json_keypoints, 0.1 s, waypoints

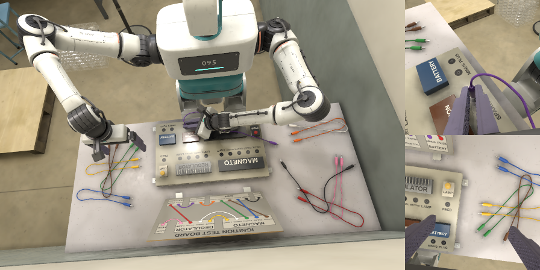R 383 -333 259, 0 0 -100, 0 -100 0, 128. L 223 -127 68, -30 -66 -69, -92 39 2, 10. Base. Camera 653 -1 1017, -37 -6 -93, 6 99 -9
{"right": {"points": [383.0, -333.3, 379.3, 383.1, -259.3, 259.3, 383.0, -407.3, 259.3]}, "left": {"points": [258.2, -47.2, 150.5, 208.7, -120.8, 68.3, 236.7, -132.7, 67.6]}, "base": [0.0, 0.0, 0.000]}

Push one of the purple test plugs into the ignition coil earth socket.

{"right": {"points": [383.1, -333.3, 379.3, 383.1, -259.3, 259.3, 383.1, -407.3, 259.2]}, "left": {"points": [258.6, -47.5, 125.4, 215.1, -119.7, 39.4, 233.8, -127.6, 39.0]}}
